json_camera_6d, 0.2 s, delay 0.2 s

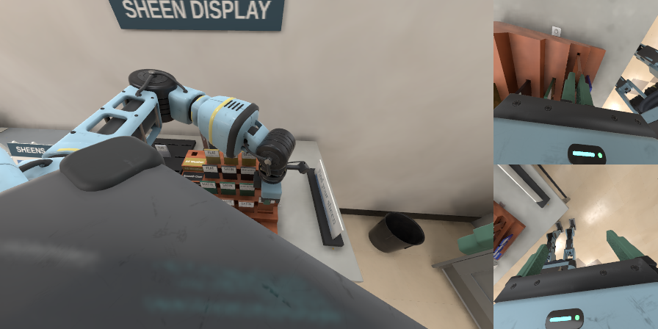R 362 136 207, 0 68 74, 84 40 -37, 110. L 63 108 513, -1 68 73, -7 73 -68, 5. Base. Head 33 47. Camera 588, 0 -68 -73
{"right": {"position": [0.362, 0.136, 0.207], "rotation": [0.544, -0.616, 0.570, 0.839, 0.402, -0.367], "gripper": 0.110}, "left": {"position": [0.063, 0.108, 0.513], "rotation": [0.998, 0.055, -0.042, -0.069, 0.731, -0.679], "gripper": 0.005}, "base": [0.000, 0.000, 0.000], "head": [0.585, 0.823]}

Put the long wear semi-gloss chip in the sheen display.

{"right": {"position": [0.362, 0.136, 0.207], "rotation": [0.544, -0.616, 0.570, 0.839, 0.402, -0.367], "gripper": 0.110}, "left": {"position": [0.064, 0.116, 0.519], "rotation": [0.998, 0.055, -0.041, -0.069, 0.731, -0.679], "gripper": 0.000}, "base": [0.000, 0.000, 0.000], "head": [0.584, 0.823]}
